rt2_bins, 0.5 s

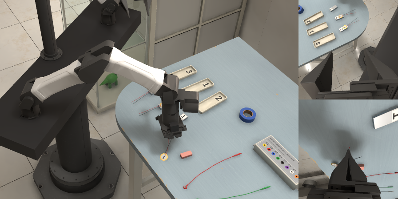R 527 -142 37, 14 -8 -99, 79 61 6, 0. L 243 215 230, 41 -56 -72, -82 -57 -2, 75. Camera 797 -1062 1225, -24 64 -73, 92 40 4

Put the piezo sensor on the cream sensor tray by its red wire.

0 115 116 141 110 100 175 255 128 128 128 128 128 128 0
